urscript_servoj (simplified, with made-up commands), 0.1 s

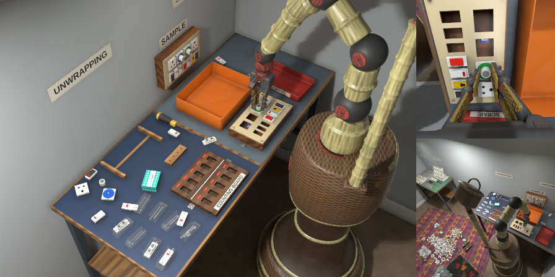R joints 33 0 46 109 1 25 77, 374 -219 78, 0 0 -100, 94 -35 0, 25. Torso joints 254. Base. Camera 248 1228 1474, 16 -64 -75, -97 -24 0
servoj([0.5740, 0.0037, 0.7994, 1.8988, 0.0162, 0.4364, 1.3371])
rq_move(207)
set_torso([0.254])
set_base([0.000, 0.000, 0.0000])

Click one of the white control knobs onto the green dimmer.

servoj([0.5736, 0.0029, 0.7981, 1.8993, 0.0125, 0.4395, 1.3409])
rq_move(192)
set_base([0.000, 0.000, -0.0001])
